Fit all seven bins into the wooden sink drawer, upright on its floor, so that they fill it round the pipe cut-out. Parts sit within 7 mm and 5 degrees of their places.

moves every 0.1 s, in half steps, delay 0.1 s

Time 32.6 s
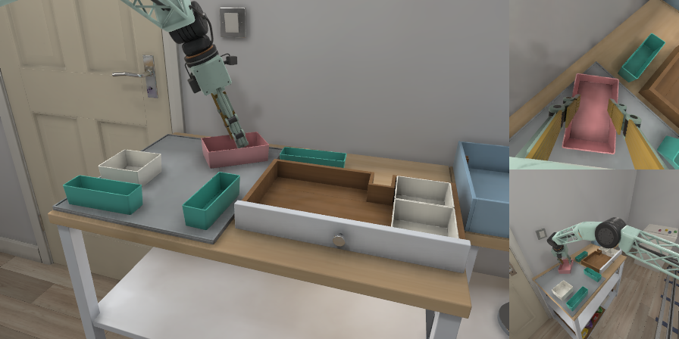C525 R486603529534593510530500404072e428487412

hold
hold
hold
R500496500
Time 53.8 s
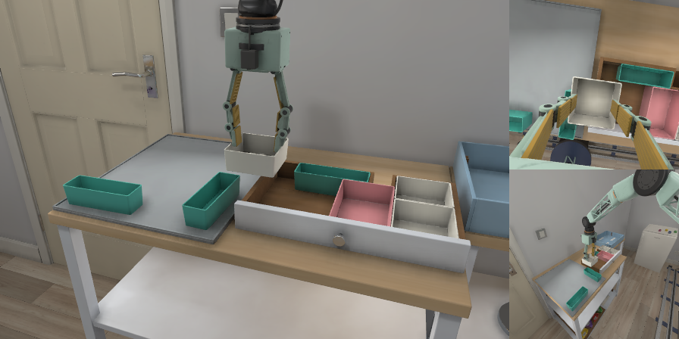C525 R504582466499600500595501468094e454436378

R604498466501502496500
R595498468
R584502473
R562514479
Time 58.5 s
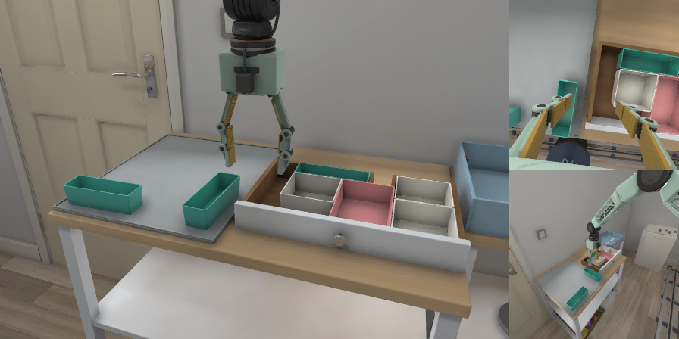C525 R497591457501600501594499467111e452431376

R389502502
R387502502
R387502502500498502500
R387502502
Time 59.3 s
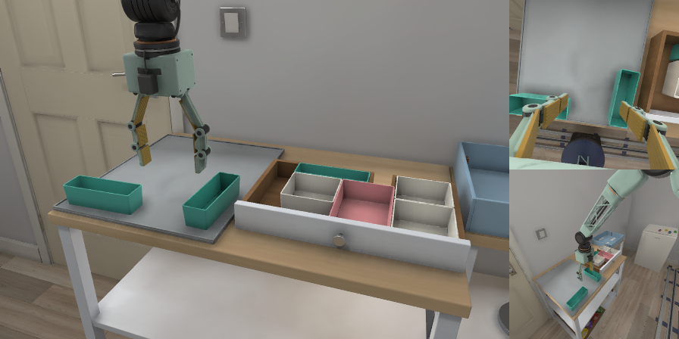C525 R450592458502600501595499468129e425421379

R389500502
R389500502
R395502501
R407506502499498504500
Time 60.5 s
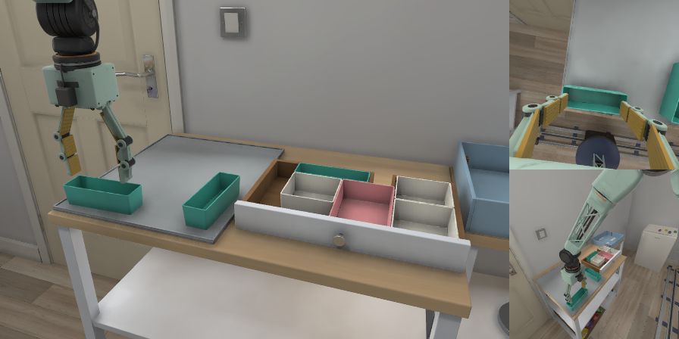C525 R410598459500600500595500470129e402422385

hold
hold
R502508500
R502518500
R500530500
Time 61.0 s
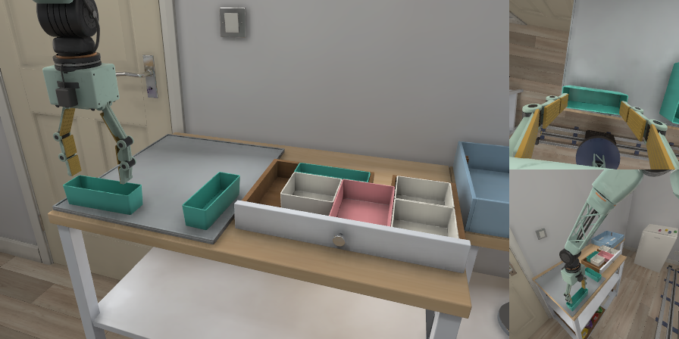C525 R410599459500600500595500470129e402422385

R500536500
R500530500
R500520500500500500526
hold
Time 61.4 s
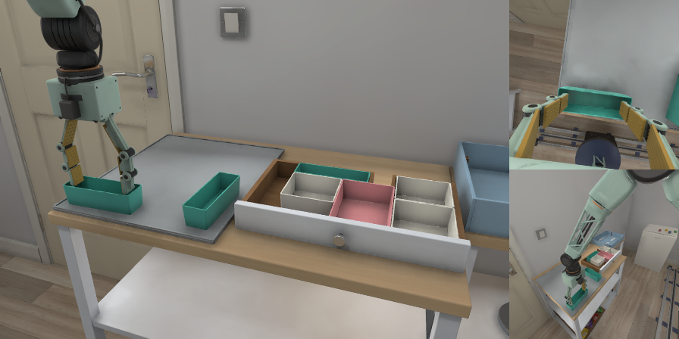C525 R410606459500600500595500470129e402427388

hold
hold
hold
hold
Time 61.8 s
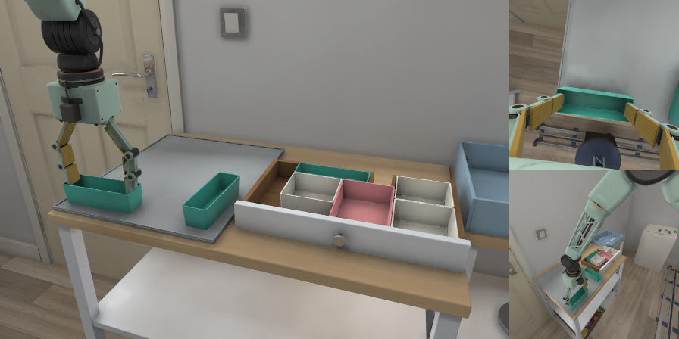C525 R410606459500600500595500470154e402427389

R500498500
R500490500
R500478500
R500454500
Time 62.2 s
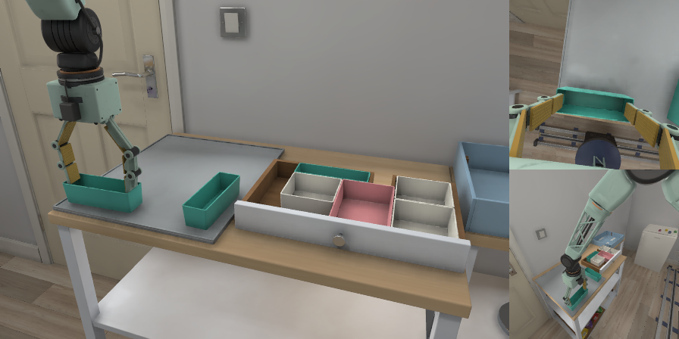C525 R410605459500600500595500470154e402427388

R502434498
R515416497
R532414493
R564442488
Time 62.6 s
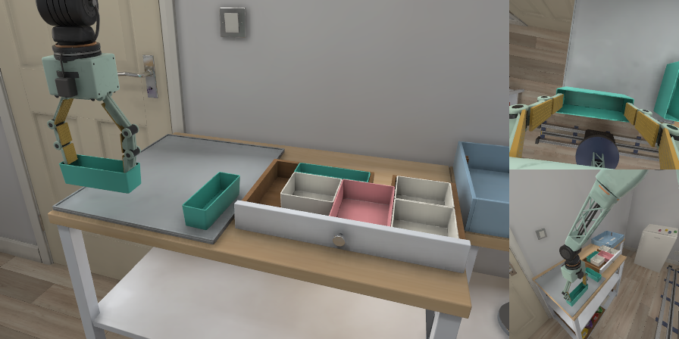C525 R412591458500600500595500470154e402419382

R592474481
R609498481500502502500
R611500480
R609498479498502498500
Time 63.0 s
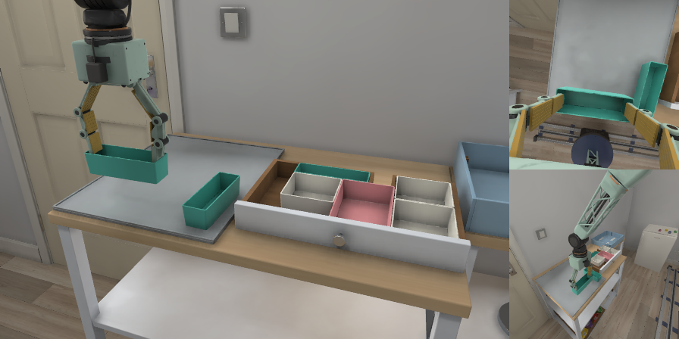C525 R431585454499600501595501469154e413414376

R609500479
R607500479
R609500479500502498500
R609500479
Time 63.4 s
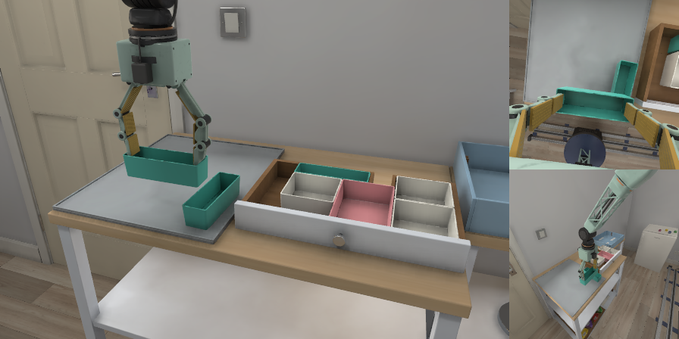C525 R454585450499600500595501469154e426415373

R609500479
R609498479
R607500481
R607500479501502496500
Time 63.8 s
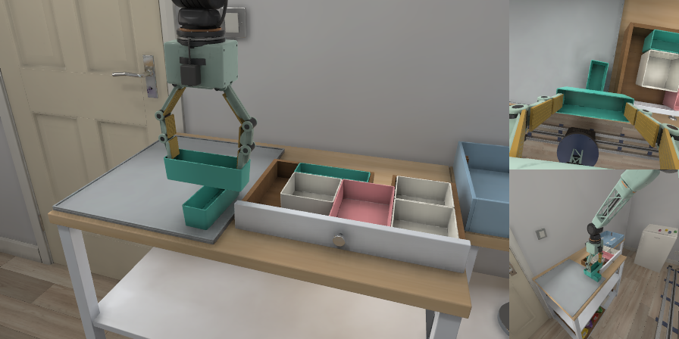C525 R477585445498600500595502468154e440417370

R609500479
R609500479
R607498481498502498500
R598498483
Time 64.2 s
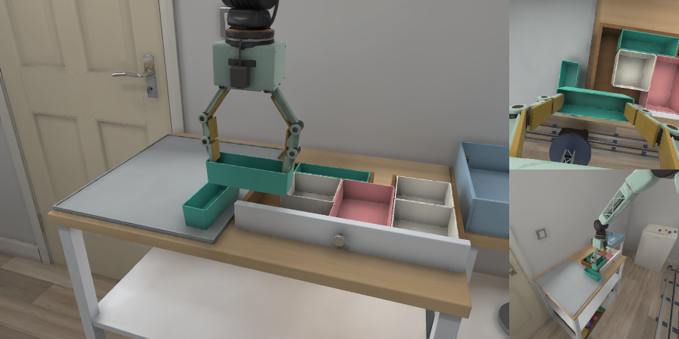C525 R500585441498600500595502467154e453421366

R585502484
R562514487
R541522493
R519526496
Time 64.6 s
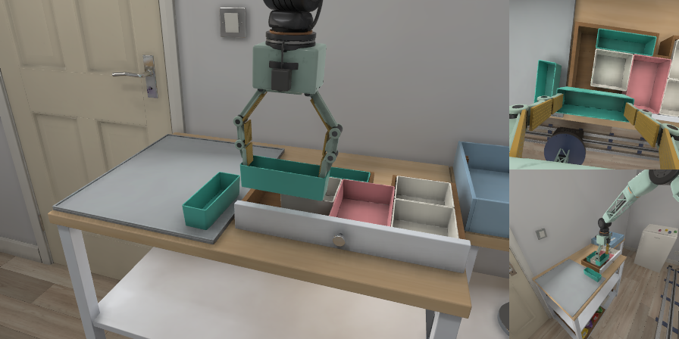C525 R516587437498600500594502467154e464426364

R506522499
R500512500
hold
hold
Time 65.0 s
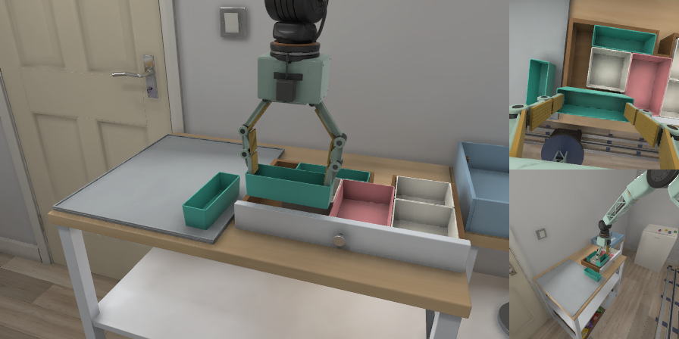C525 R518591437499600500594501467154e466429365

hold
hold
R500508502
R500518502500500498500
R500530502
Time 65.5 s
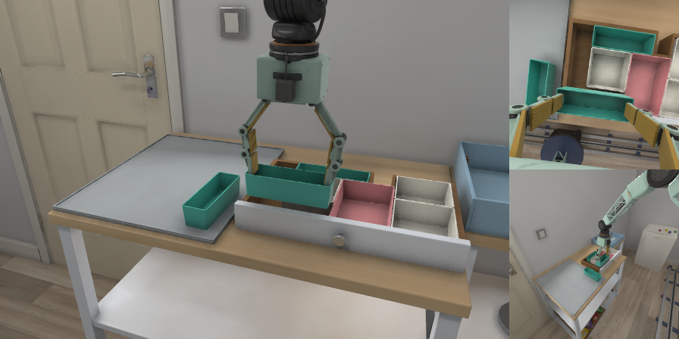C525 R518591437500600500594500467154e466429365

R498534500
R500540500
R500540500
R500538500
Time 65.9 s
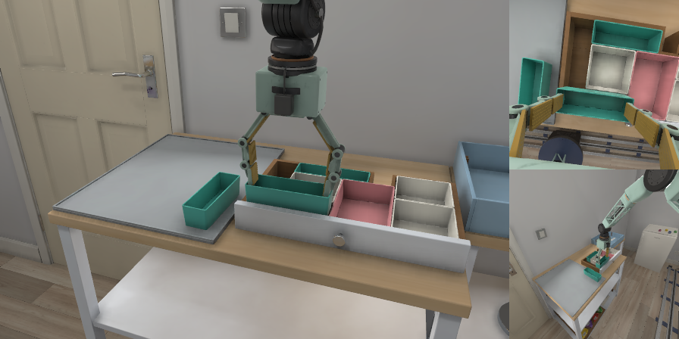C525 R518598438500600500594500467154e467433368

R500536498
R500530500
R500520500
hold
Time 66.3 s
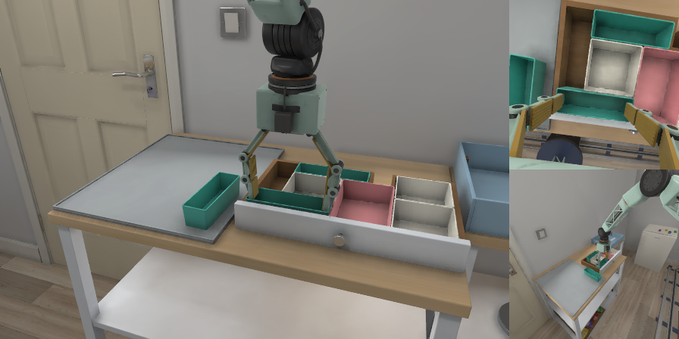C525 R518606438500600500594500467153e469438370

R500502500
R500500500
R500500500500500500490
R500500500500500500490
R500500500500500500490
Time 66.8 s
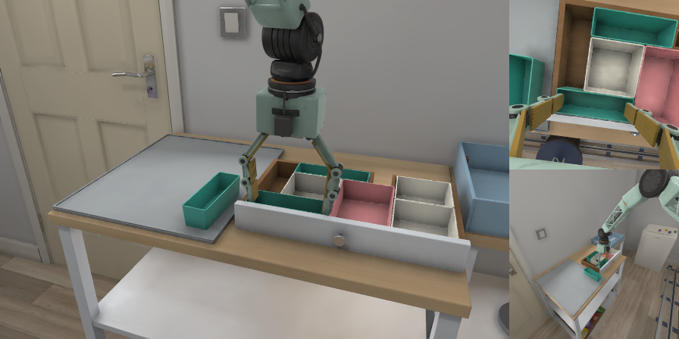C525 R518607438500600500594500467154e469438371

hold
R500500500500500500490
R500500500500500500484
hold
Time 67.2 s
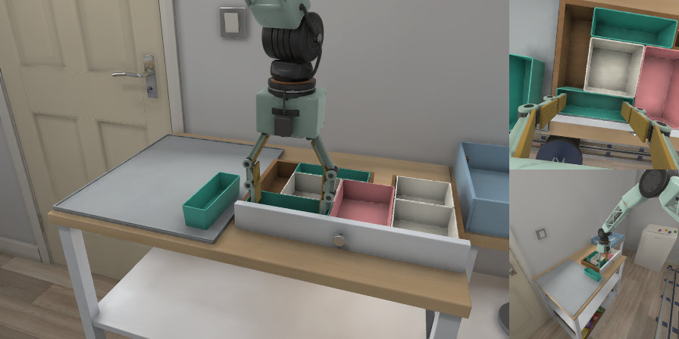C525 R518607438500600500594500467131e469438371

hold
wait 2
R500488500
R500472500
R498446500
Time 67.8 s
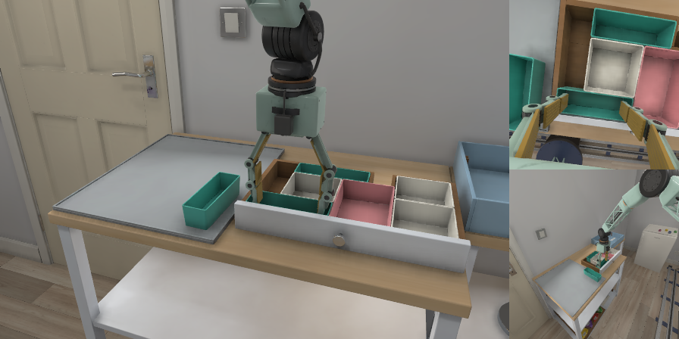C525 R518606438500600500594500467129e469438370

R491432502
R464434513
R433448524500502502460
R409472531500504502460
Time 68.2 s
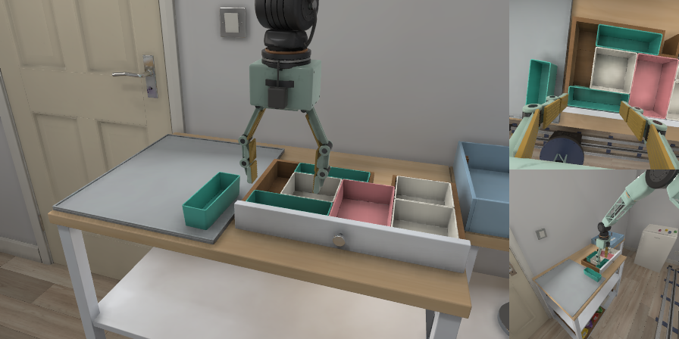C525 R513593439501600501594500467129e464429367

R400488535500502500460
R398500537498502502500
R400498537
R409498533500502502500
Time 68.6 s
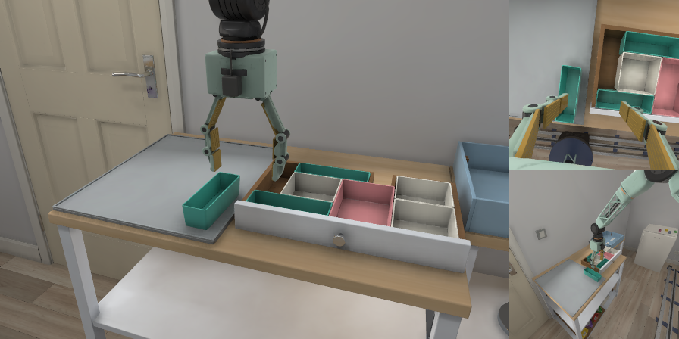C525 R492590447501600500593499464128e451425371

R420502527502502502460
R440514520501502504460
R464524513501500504460
R484528507502500502460
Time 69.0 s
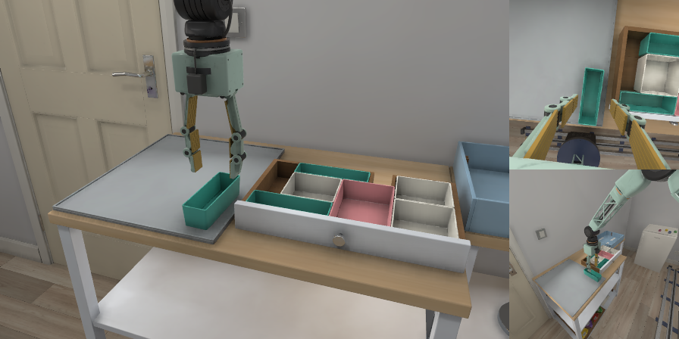C525 R477592452501600500593499463076e442424375

R495522503502500502460
R500512500500500502460
R500506498500500502471
hold
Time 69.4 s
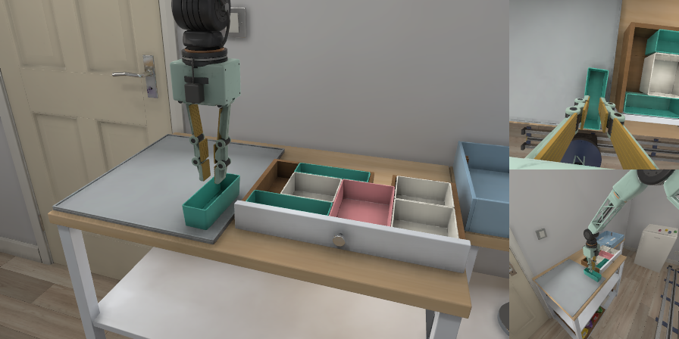C525 R476596453500600500593500463018e441427377

R500500500
hold
hold
R500508500
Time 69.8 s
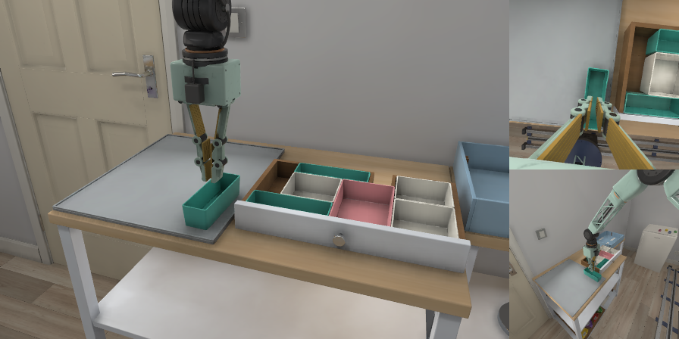C525 R476596453500600500593500463011e442427377

R500518500
R502530500
R502534502
R502530502
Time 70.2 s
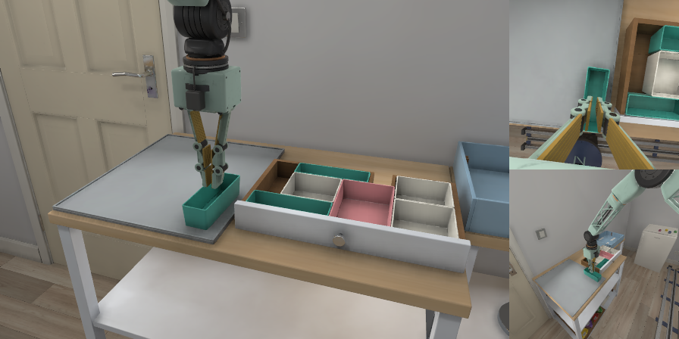C525 R476600453500600500593500463011e442429379

R500520500502500498524
hold
R500502500
hold
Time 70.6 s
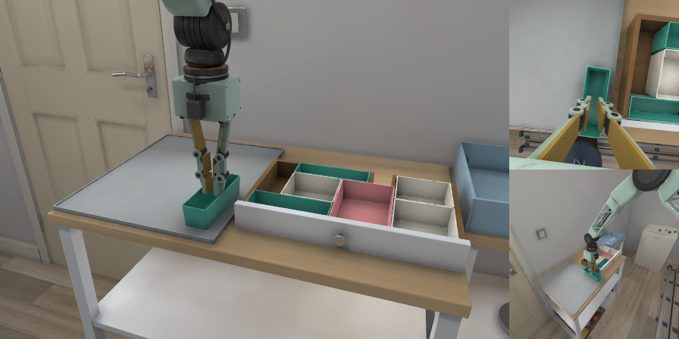C525 R476603453500600501593500463022e443431380

hold
hold
R498500500
R498490500
R500476500
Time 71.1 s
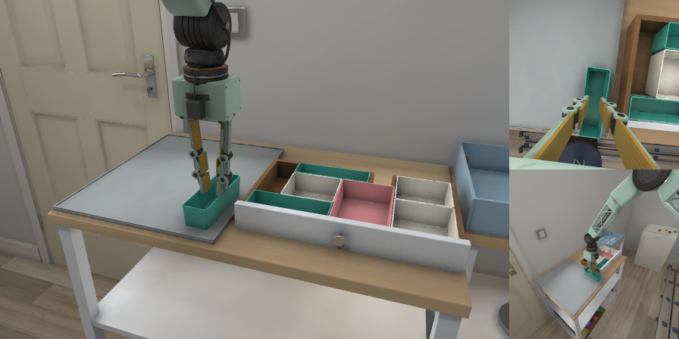C525 R476603453500600501593500463033e443431380

R500452500
R504432501
R515414507
R535414516
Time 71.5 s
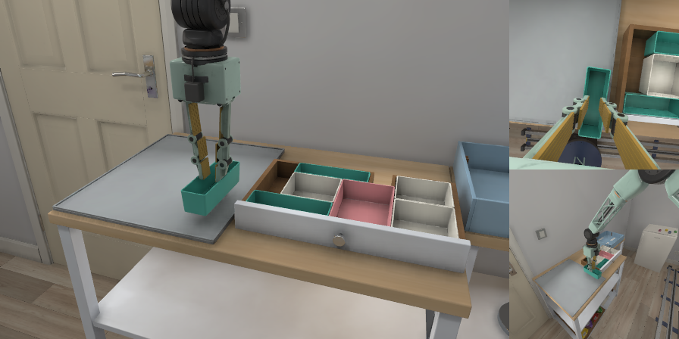C525 R476592453500600501593500463033e441426377

R565442531498498502500
R589476542
R603500552
R604500550500498500500
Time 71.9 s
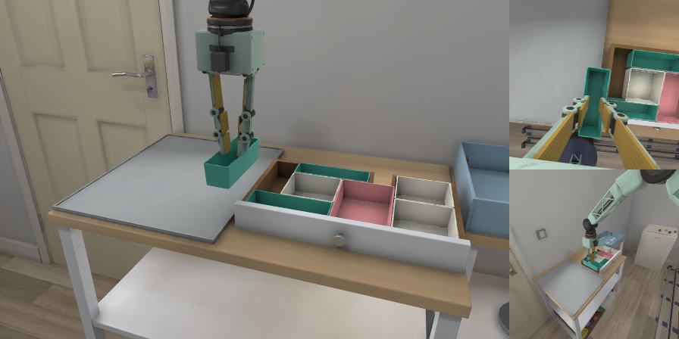C525 R491582460499600499593500464033e446426374

R594498545502496498500
R585504541
R565514531503498497500
R545524520
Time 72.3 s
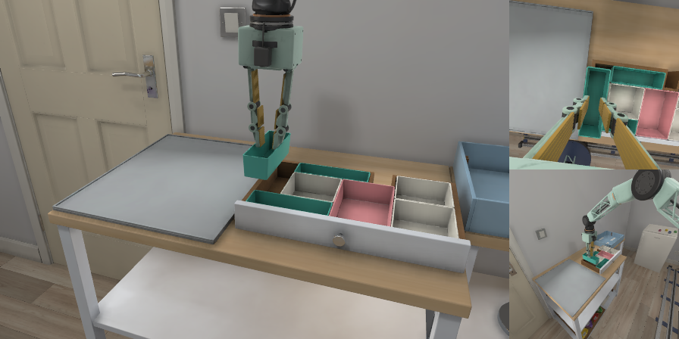C525 R509582469498600499594501466033e457440379

R522528511
R507524506
R500514502
hold
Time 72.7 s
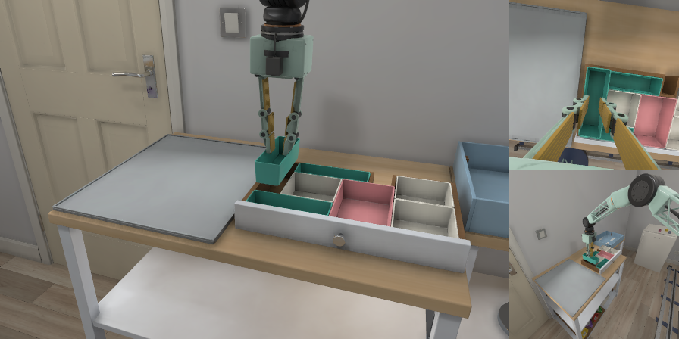C525 R514587471499600499594501466033e461447381

hold
hold
hold
R502508500
R502518502
